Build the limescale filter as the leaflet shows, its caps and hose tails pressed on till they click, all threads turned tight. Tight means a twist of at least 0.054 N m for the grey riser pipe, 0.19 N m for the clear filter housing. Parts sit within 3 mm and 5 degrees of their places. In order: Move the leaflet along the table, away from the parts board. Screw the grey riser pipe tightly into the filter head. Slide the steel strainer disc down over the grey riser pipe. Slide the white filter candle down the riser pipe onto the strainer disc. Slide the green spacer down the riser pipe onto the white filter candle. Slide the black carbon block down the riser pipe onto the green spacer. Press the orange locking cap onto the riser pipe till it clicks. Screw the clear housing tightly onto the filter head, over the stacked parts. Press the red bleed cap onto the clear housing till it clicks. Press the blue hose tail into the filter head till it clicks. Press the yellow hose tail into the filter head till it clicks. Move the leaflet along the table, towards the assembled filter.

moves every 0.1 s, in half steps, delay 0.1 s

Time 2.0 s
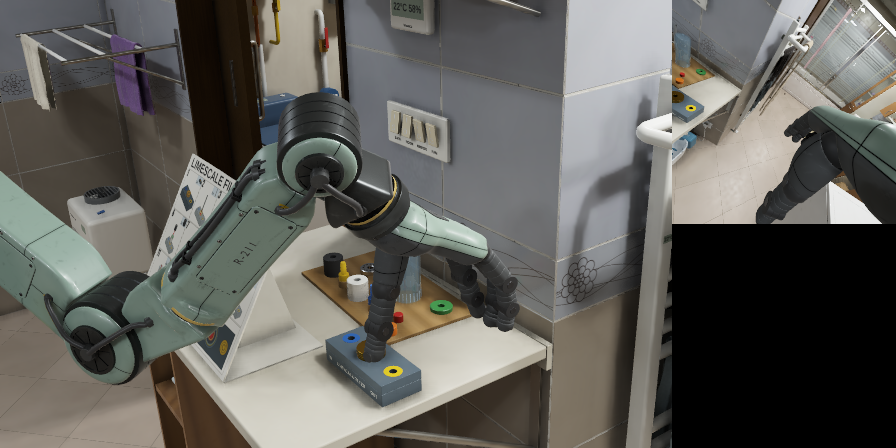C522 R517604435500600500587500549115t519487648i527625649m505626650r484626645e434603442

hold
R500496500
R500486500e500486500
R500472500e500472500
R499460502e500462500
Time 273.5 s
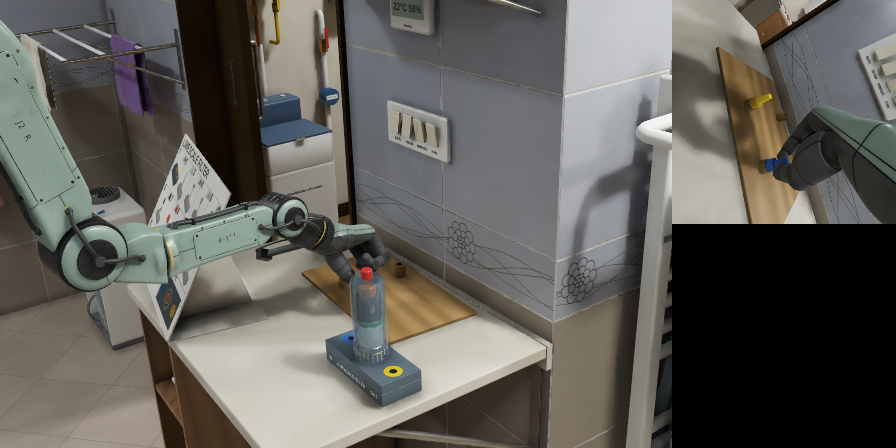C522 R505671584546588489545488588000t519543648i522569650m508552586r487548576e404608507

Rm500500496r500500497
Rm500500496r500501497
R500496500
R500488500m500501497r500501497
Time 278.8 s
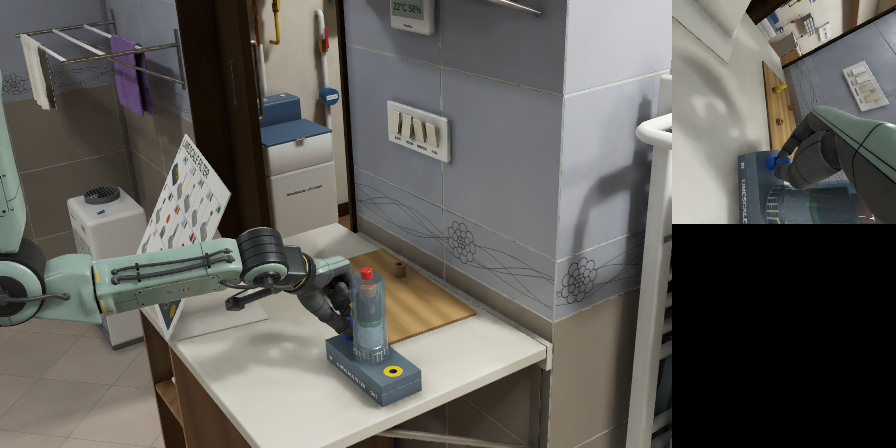C522 R494667545547588502520487597000t517545648i521569650m508554576r487552568e382610491

Rt503511497i502489497
Rt501504499i501496499
Rt499500500i500501500
Rt500499500
hold
Rt500499500i500501500
Rt500498500i499503500
Rt501492499i499507499m500498503r500499503
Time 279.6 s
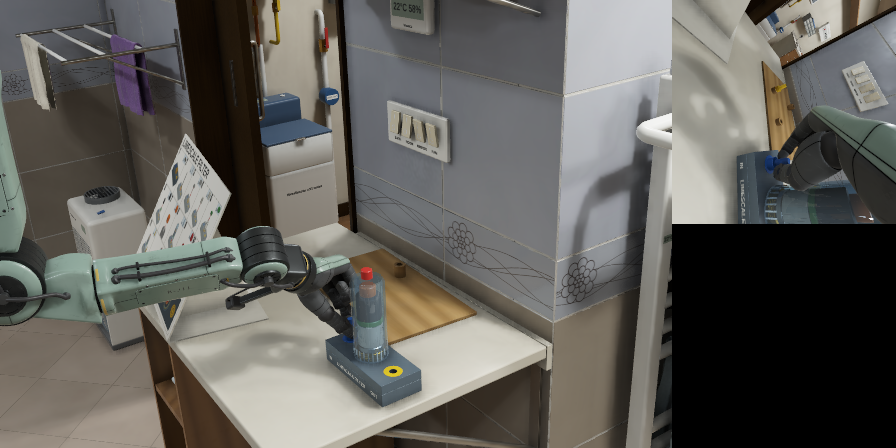C522 R494666545547588502520487597001t517543649i522571650m508554576r487552568e382610491

Rt502491500i499507500m500500505r500497507
Rt502494500i500504500m500499509r500497508
R500498500m500499508r500498507
R500484500m500501505r500500505
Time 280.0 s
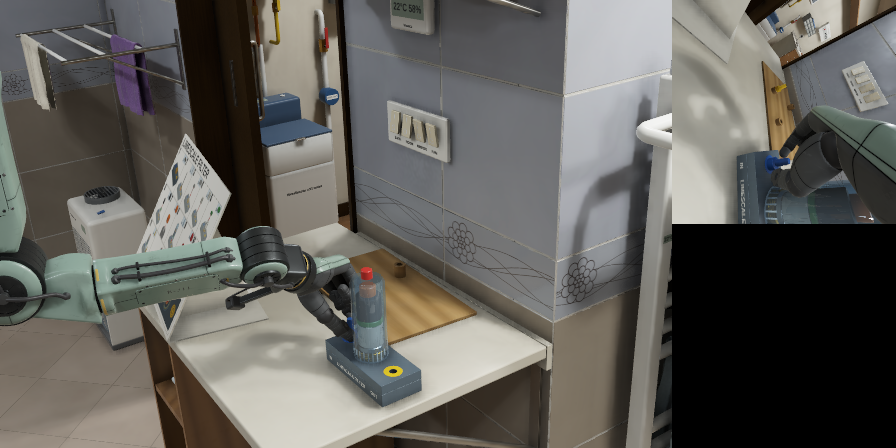C522 R494666545547588502520487597012t519534649i521578650m508553581r487549574e382610491

R500470500m500500503
R500464500m500500503r500500502
R499468502m499500502
R500482500m499500502
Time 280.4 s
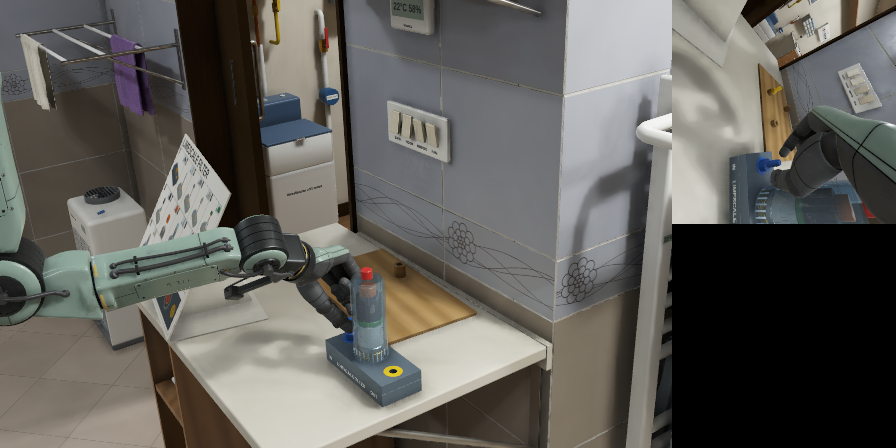C522 R494662545547588502520487597012t519534649i521578650m508553587r487549579e382610491

R500494500
Rm500500501
hold
R501496503
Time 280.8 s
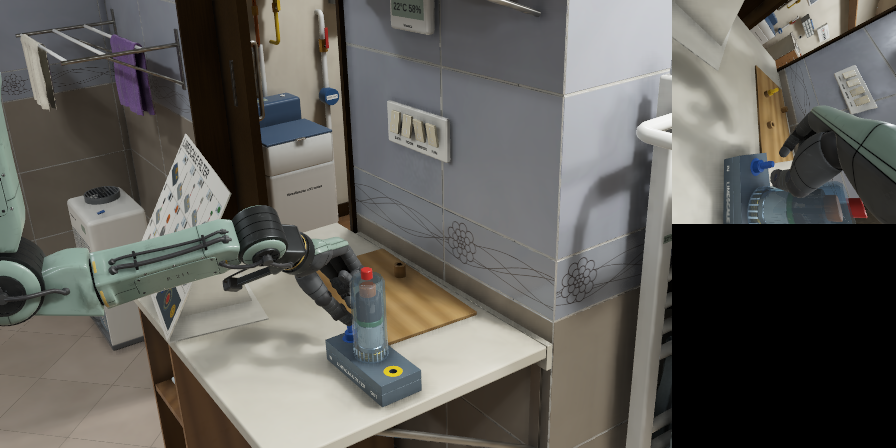C522 R494658545547588502520487597012t519534649i521578650m508552589r487548579e382610491

R502476511502504508500
R502460526505508518500
R504472555506510523500
R506494585508512524500
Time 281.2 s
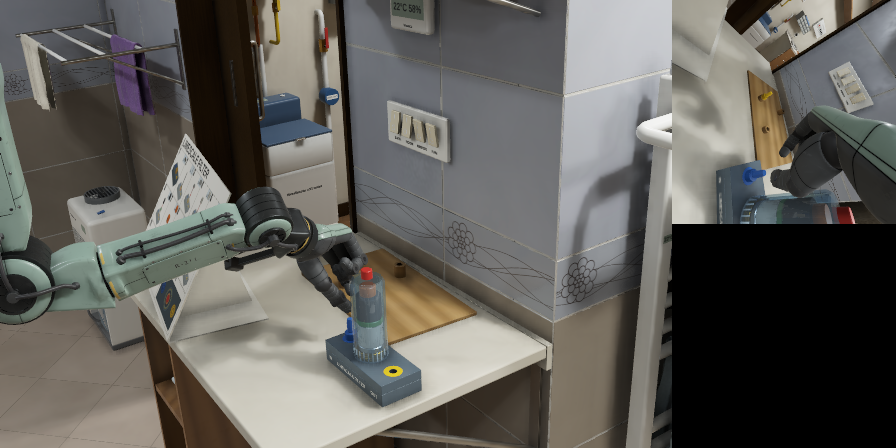C522 R494653549540592502525487596012t519534649i521578650m508553589r487548579e385610492

R504508599508512524500
R503514600508510524500
R503516600510510525500
R503516600511510524500
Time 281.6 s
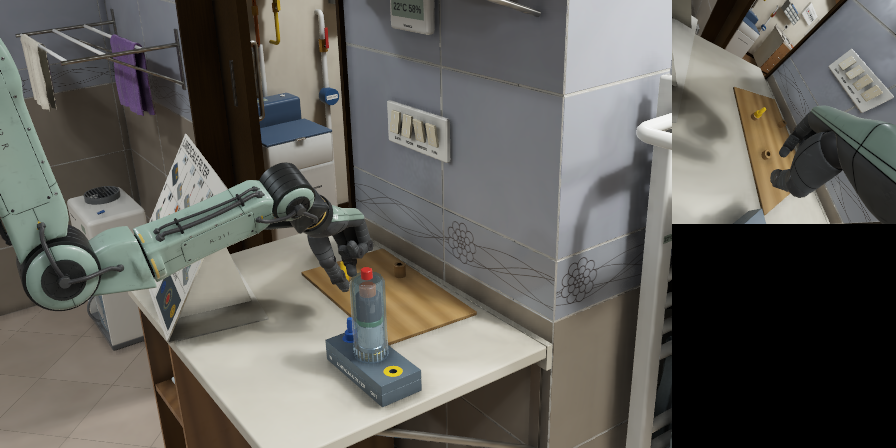C522 R494655568524597504535488593012t519534649i521578650m508553589r487548579e397609498

R504516599509510523500
R504516599509510523500
R504516599509510523500
R503516593509510523500
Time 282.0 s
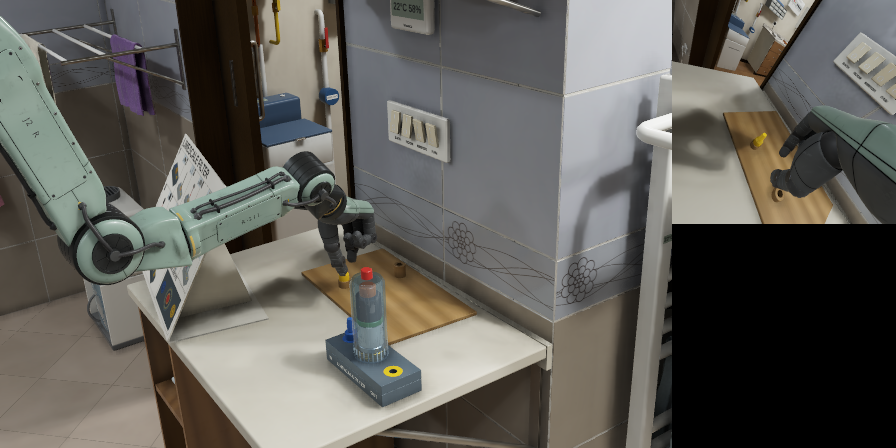C522 R494659593504599509545490589012t519534649i521578650m508553589r487548579e410606508

R503512576507508519500
R502510554506506513500
R503504528506504506500
hold
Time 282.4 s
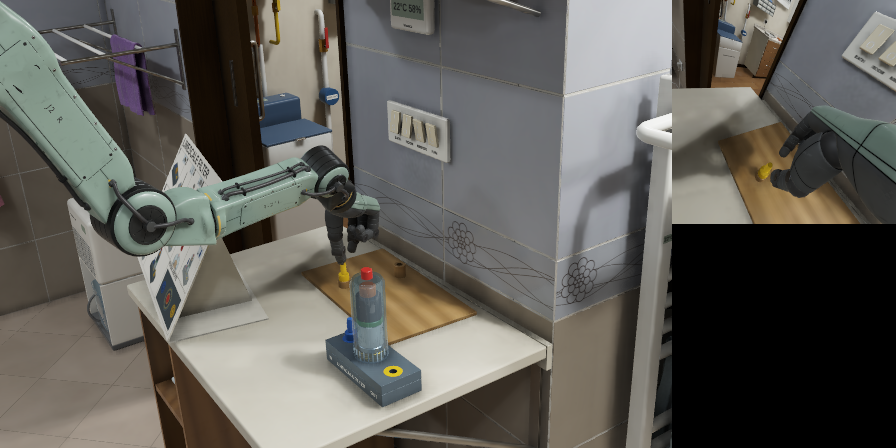C522 R494661608492599513551493586012t519534649i521578650m508553589r487548579e420601519

R498500499
hold
R500502500500500500500
hold
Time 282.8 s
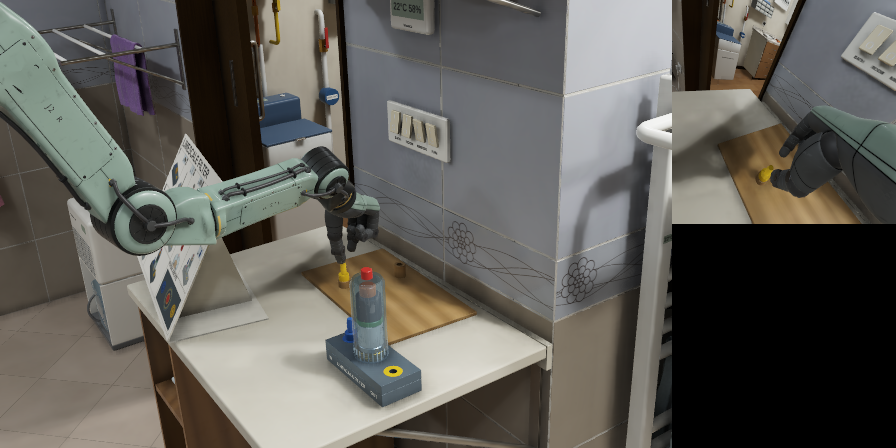C522 R494661608492599514551492585012t519534649i521578650m508553589r487548579e420601519

hold
hold
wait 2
R493514503
R487530506
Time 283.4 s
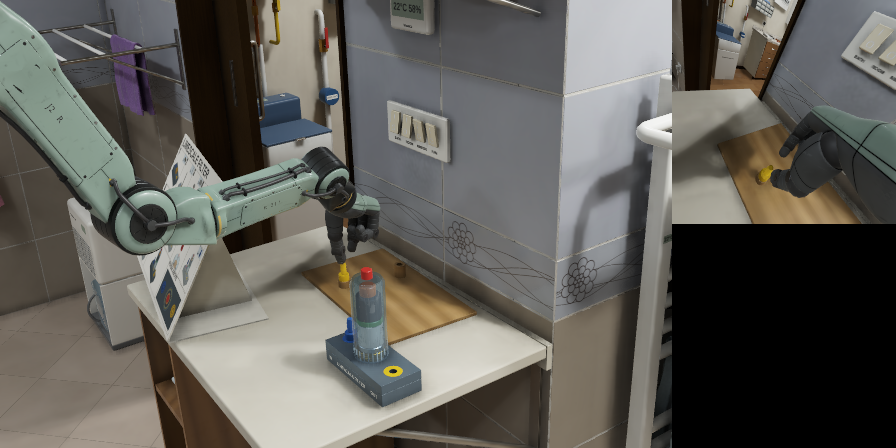C522 R494661608492599514552492585012t519534649i521578650m508553589r487548579e420601519

R489536502
R497530501
R500522500
R500516500
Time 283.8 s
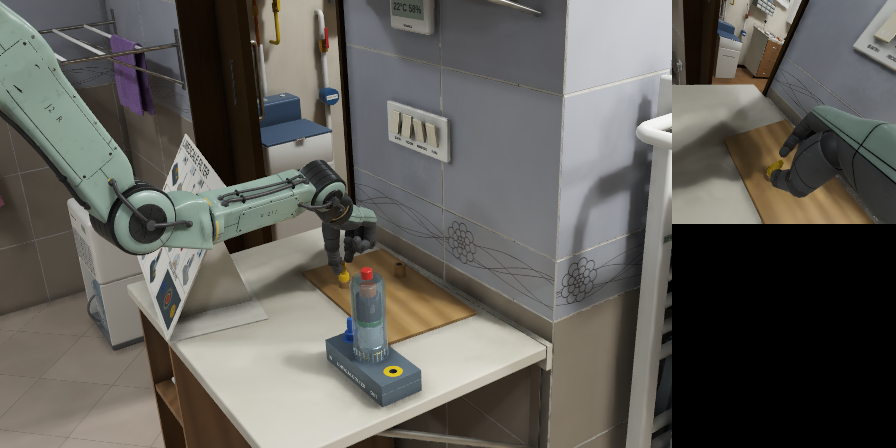C522 R492668609492599514551492585012t519534649i521578650m508553589r487548579e419601519

R500508500
hold
hold
hold
hold
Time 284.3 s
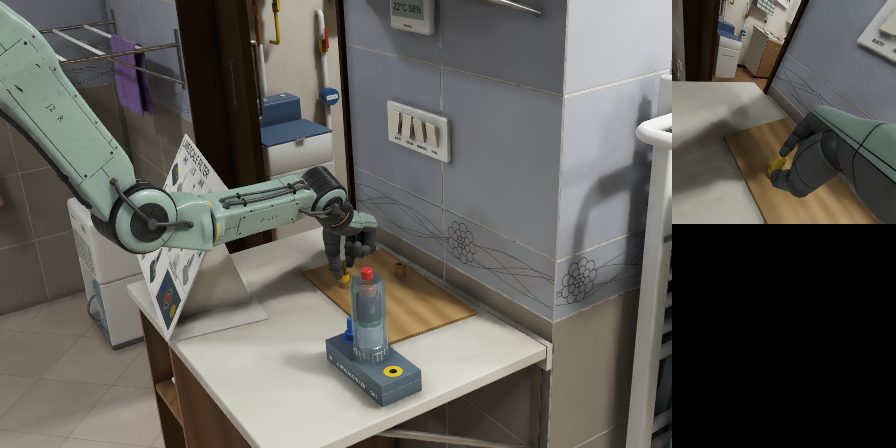C522 R492670609492599514552492585012t519534649i521578650m508553589r487548579e420601520

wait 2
Rt500503500i500497500
Rt500505500i500496500
Ri500495500
Rt500504500i500495500
Rt500504500i500495500
Rt500504500i500495500
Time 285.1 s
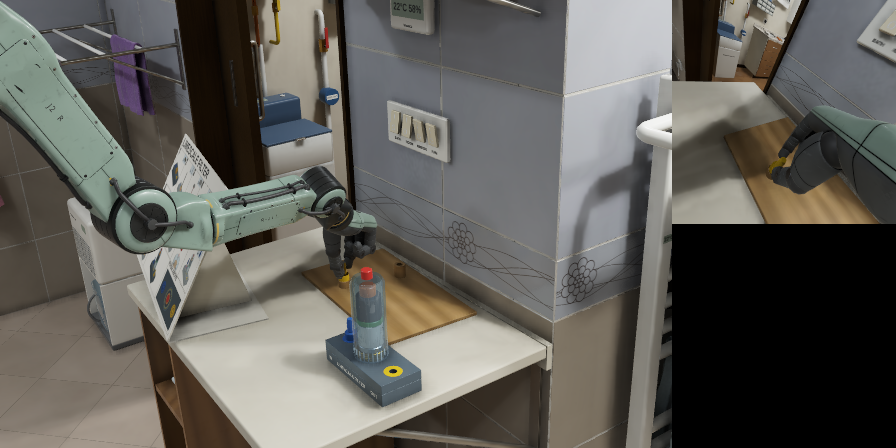C522 R492670609492599514552492585005t519539649i521573650m508553589r487548579e420601520

Rt500504500i501495500
Rt500500499i500498500
Rt501506498i501494498m500500499r500500499
Rt501512496i502489496m500500496r500500497
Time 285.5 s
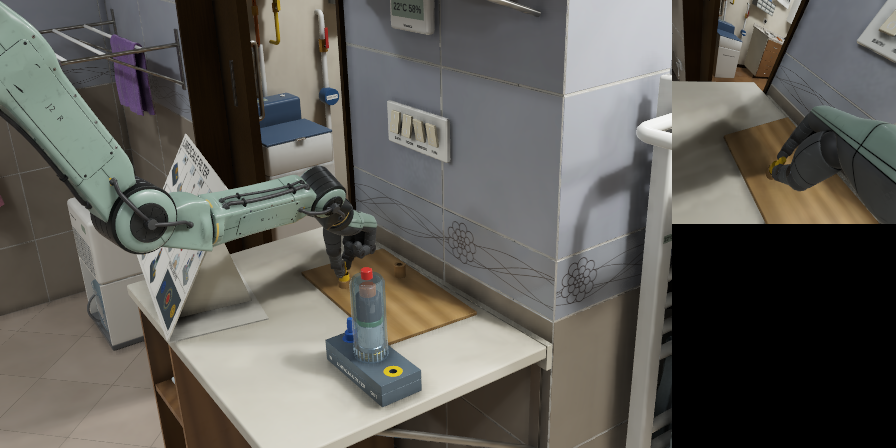C522 R492670609492599514552492585001t519541649i522569651m508553589r487548579e420601520

Rt502516495i503486494r500500496
Ri502487495m500500496
Ri502487495m500500496r500500497
Rr500500497
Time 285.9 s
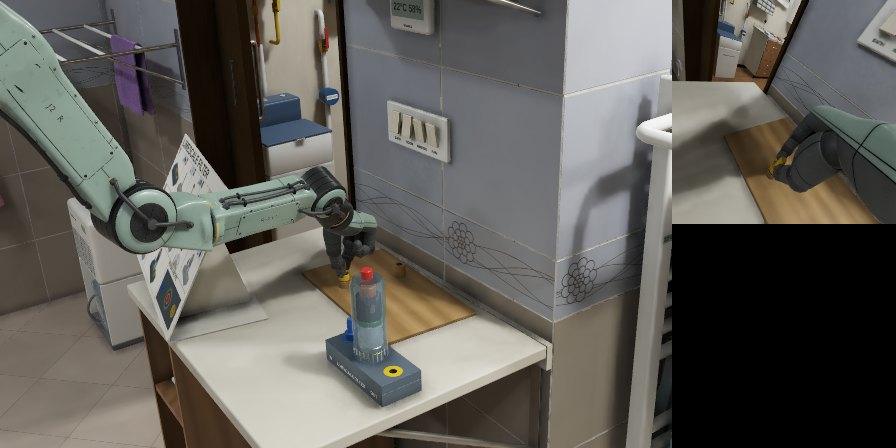C522 R492670609492599514552492585000t518543648i522567650m508553585r487548576e420601520

Rm500500496r500500497
Rm500500496r500501497
Rt504515496r500501497
R500492500m500500497r500501497
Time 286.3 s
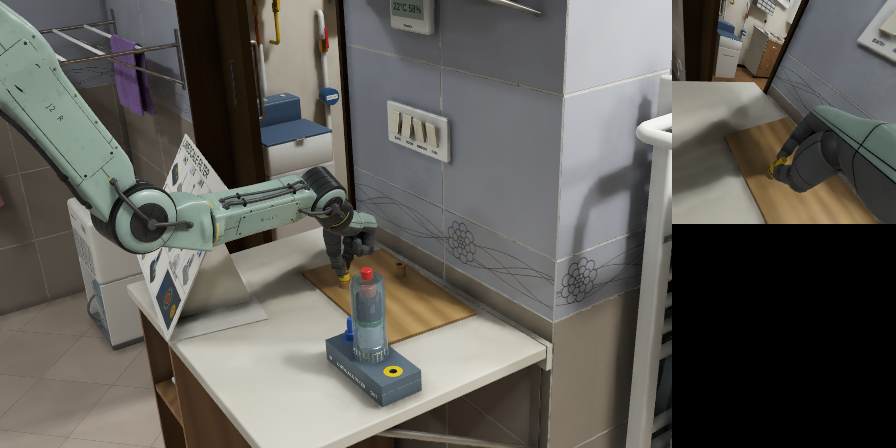C522 R492670609492599514552492585000t518543648i522567650m508553580r487548572e420601520

R498482499m500501497r500501497
R500472500
R500464500
R506470487t505515495r499502499
